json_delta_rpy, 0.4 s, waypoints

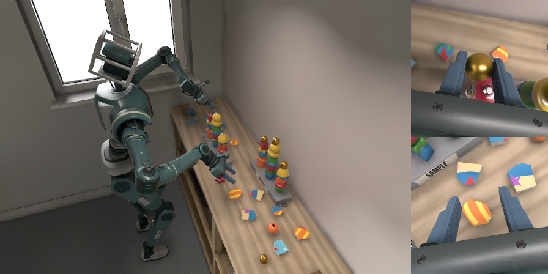R 445 -442 172, 64 -28 -72, -40 -92 0, 49. L 525 57 246, 69 -6 -72, -9 -100 0, 32. Base. Camera 59 -1300 1166, 22 75 -63, 95 -31 -3

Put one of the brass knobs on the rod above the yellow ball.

{"right": {"position": {"x": -0.4, "y": -119.1, "z": -36.7}, "rotation": {"roll": 0.0, "pitch": 0.0, "yaw": -9.5}}, "left": {"position": {"x": -35.0, "y": -63.0, "z": 39.3}, "rotation": {"roll": 0.0, "pitch": 0.0, "yaw": -0.9}, "grip": 0.00}}
